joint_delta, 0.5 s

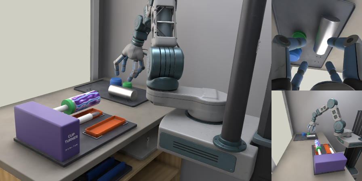R joints -20 70 21 103 -20 44 -92, 557 -213 126, 30 3 -95, 52 84 19, 76, tips 0 -47 157, 48 0 157, 0 48 157, -48 0 157. Torso joints 564. Base. Camera -205 884 467, 51 -80 -30, -83 -55 6

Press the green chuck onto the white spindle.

R554474613383490475605501i500500500m500500500r499500501 B500500500
